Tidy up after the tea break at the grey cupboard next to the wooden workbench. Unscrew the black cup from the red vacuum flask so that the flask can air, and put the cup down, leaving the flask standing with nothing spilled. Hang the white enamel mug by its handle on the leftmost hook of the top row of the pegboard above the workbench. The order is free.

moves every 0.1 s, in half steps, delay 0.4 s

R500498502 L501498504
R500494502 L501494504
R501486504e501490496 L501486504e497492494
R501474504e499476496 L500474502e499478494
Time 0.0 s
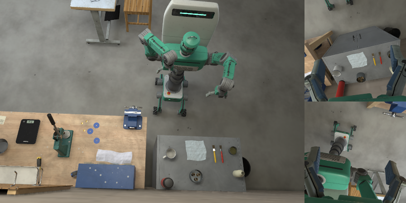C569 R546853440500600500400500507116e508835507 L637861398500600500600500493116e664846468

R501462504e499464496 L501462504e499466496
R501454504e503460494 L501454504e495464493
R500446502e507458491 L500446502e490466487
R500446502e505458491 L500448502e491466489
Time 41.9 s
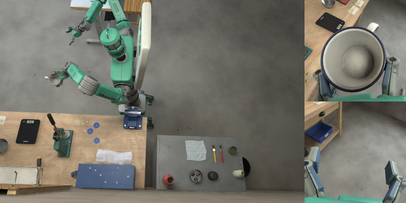C569 R334898546418550474470500595116e431836617 L336870427426565482448462576082e426794380

L526420416527470507500e505566399
L528418418523472507500e503566413
L528418418521472509500e514554432
L528418416519472510500e518544447
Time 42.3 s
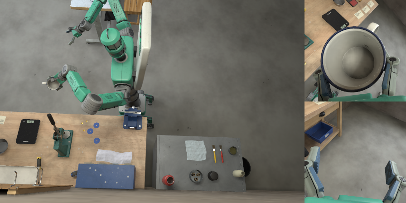C569 R334898546418550474470500595116e431836617 L341856413427567484438446556082e429801358

L528418416515472510500e515542456
L529420414513474510500e516534464
L527420412510474513500e525520473
L529418412508474513500
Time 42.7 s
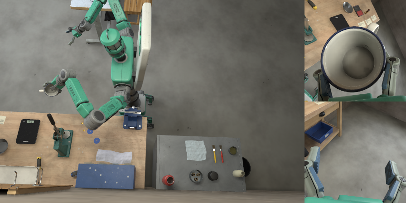C569 R334898546418550474470500595116e431836617 L347837393427566481432433529082e434817335

L529418414506476513500e522512483
L530420416502478516500e512516484
L528424416500478516500e513512488
L527426414496478517500
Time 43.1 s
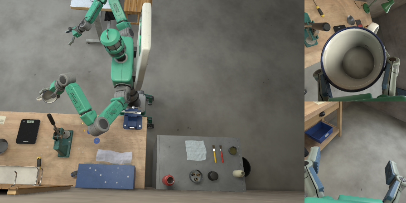C569 R334898546418550474470500595116e431836617 L352821375426562473434426511082e439822328

L527422412494478517500
L529422414492478517500e511506493
L529424414490480519500e503510492
L527426412486480520500e503514490
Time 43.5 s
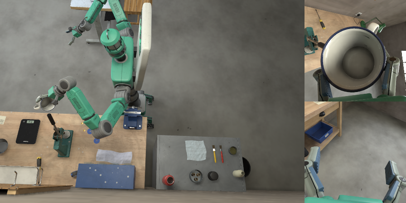C569 R334898546418550474470500595116e431836617 L357806356425554462442419500082e443825325

L527424410484480520500e499512492
L529424410480482521500e499514492
L531422409478482521500e499516490
L531424409476482521500e495518491
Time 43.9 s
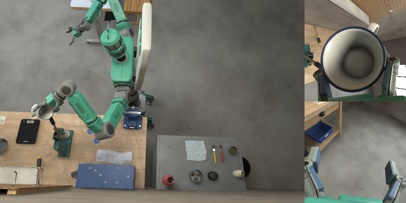C569 R334898546418550474470500595116e431836617 L363790337425541448453412498082e446827323

L529426412474482521500e493520491
L527428412472482520500e491522491
L529426412470482520500e497520490
L527430414470484520500e501518490
